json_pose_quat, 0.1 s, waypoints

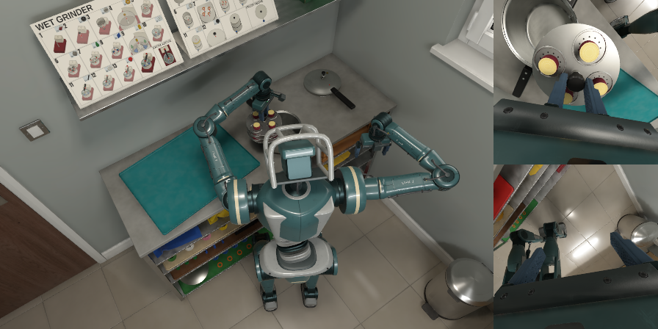R 276 -367 194, 0 0 -100, 0 -100 0, 110. L 479 77 278, -1 0 -100, -83 56 1, 28. Base. Camera -614 140 1498, 57 2 -82, -7 -100 -7
{"right": {"position": [0.276, -0.367, 0.194], "rotation": [0.000, 1.000, 0.000, 0.000], "gripper": 0.110}, "left": {"position": [0.479, 0.077, 0.278], "rotation": [0.004, 0.469, -0.883, -0.001], "gripper": 0.028}, "base": [0.000, 0.000, 0.000]}

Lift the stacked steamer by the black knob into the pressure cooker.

{"right": {"position": [0.275, -0.367, 0.194]}, "left": {"position": [0.488, 0.038, 0.260], "rotation": [0.006, 0.540, -0.841, -0.001], "gripper": 0.000}}
